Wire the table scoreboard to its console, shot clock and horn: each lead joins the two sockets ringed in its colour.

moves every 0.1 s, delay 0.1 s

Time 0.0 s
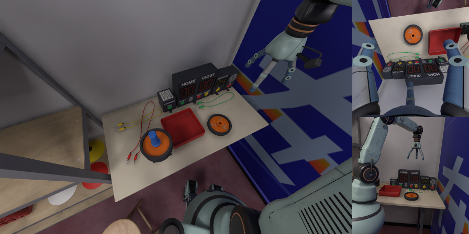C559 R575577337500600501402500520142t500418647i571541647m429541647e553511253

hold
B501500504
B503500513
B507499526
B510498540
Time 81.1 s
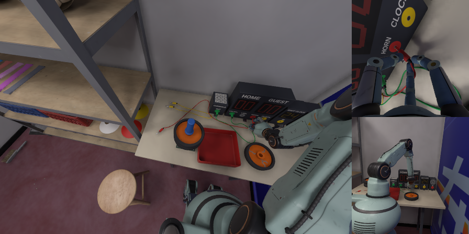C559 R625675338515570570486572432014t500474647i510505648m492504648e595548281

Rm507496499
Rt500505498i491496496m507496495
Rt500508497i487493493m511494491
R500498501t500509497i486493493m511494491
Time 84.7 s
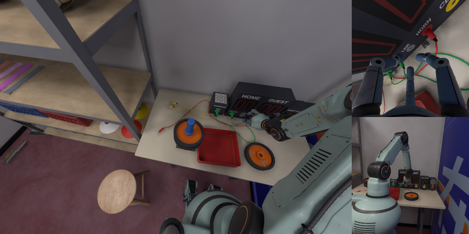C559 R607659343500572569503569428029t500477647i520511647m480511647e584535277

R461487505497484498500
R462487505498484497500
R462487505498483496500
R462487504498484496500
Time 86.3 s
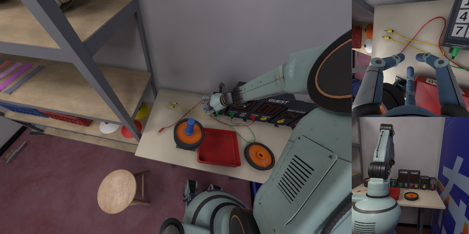C559 R537643356463583542573554457029t500477647i519511647m480511647e554523274

R464507524495488497500
R465510529495487498500
R469513532496487498500
R473515534496487499500
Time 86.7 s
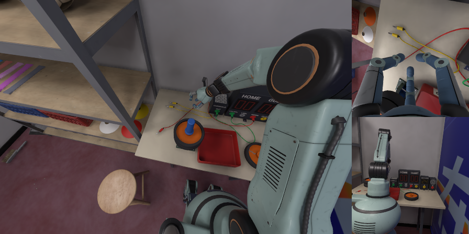C559 R520648368460588526583547470029t500477647i519511647m480511647e547534288

R475518536496488502500
R479520535496488504500
R481522532497487506500
R484524527498487508500
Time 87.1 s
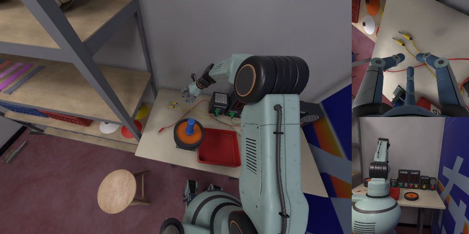C559 R511655381454588513586548482029t500477647i519511647m480511647e544548299

R486525521499489509500
R488526515500491509500
R490525510501493507500
R493521505501495504500
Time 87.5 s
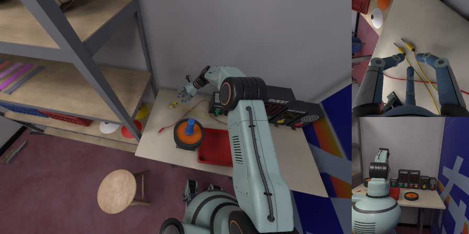C559 R505666388442582503582558494029t500477647i519511647m480511647e544570310

R495516502
R498508501500500501500
R499503500
hold
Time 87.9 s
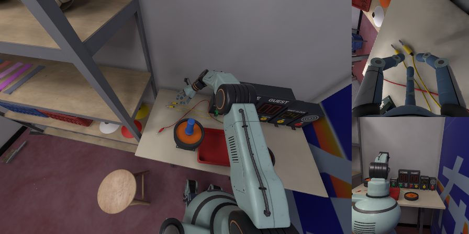C559 R503671390440580501580560497029t500477647i519511647m480511647e543580312

hold
hold
R489504499500495500500t500504499i497498499m503498499
R478510499500490500500t500507497i492496497m508496497
R476514498t500503499i497498499m503498499
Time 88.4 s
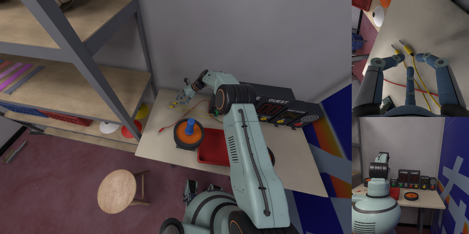C559 R501672389440580500580560499028t500478647i519511647m480511647e542581313

R481515498t500499501i501501501m500500501
R489513499
R494513500t500498501i502501501
R498510500
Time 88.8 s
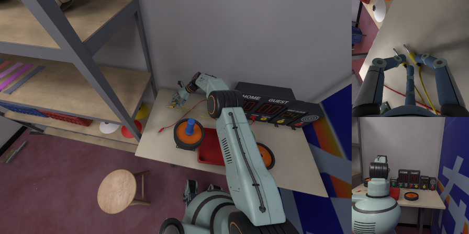C559 R493678389440580496580560504023t500480647i517510646m483510646e538589314

R500507500
R500504500500499500500
Ri501503501m499503501
R499503500500500500500
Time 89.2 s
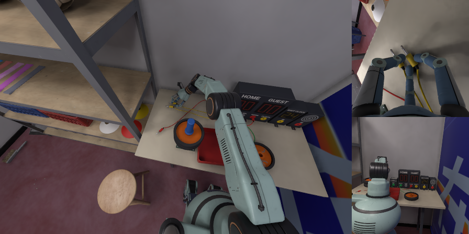C559 R492681389440580496580560505022t500480647i517508646m483507646e537592314

Ri501504502m499504501
Rm499505501
Rt500506500i497501502m504501501
Ri497500501m504500501
